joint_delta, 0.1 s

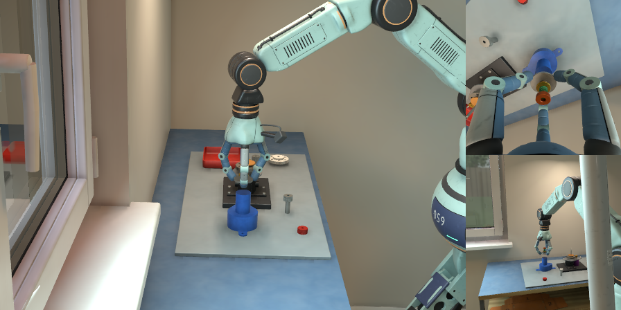R joints 6 36 75 1 60 -16, 573 -64 130, 0 0 -100, 98 17 -1, 39, tips 0 -28 146, 24 14 146, -24 14 146. Torso joints 241. Base. Camera 1174 1484 781, -33 -88 -34, -94 34 3

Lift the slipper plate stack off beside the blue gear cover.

R501499501502499498485t500506498i493495497m507494497 B500500500
